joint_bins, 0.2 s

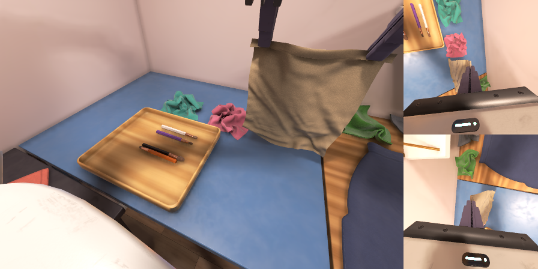R joints 133 18 -98 80 100 -82 -35, 563 -50 313, 57 7 -82, -81 -10 -58, 2. L joints 140 28 -105 90 102 -86 -25, 540 139 314, 57 7 -82, 82 10 57, 2. Torso joints 201. Base. Head 32 42. Camera 141 44 397, 63 39 -67, 53 -85 0

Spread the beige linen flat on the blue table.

128 128 128 128 128 128 128 7 128 128 128 128 128 128 128 7 128 128 128 128 128 128
